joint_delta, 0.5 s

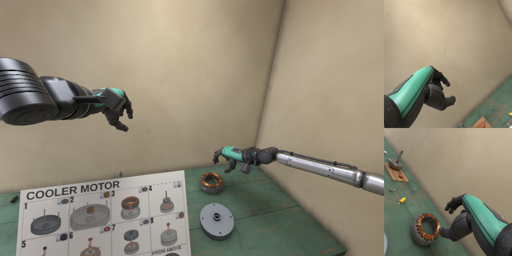R joints 91 57 -97 89 97 -19 -13, 640 -193 977, 34 21 -91, 72 56 40, 45, tips 15 17 125, 23 77 125, 6 76 125, -10 40 66, -21 39 60. L joints 90 59 -56 127 47 -74 56, 521 140 1239, 55 -10 -83, -82 14 -56, 15, tips 15 -26 125, 15 -68 125, 7 -43 74, -10 -40 66, -21 -39 59. Torso joints 274. Base. Camera 137 -9 1367, 92 -9 -37, -9 -100 1

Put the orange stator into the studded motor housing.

R435431542370625407336501t500500500i500500500m500500500r500500500l500500500 L500500500500500500500499t500500500i500501500m500500500r500500500l500500500 B500500500
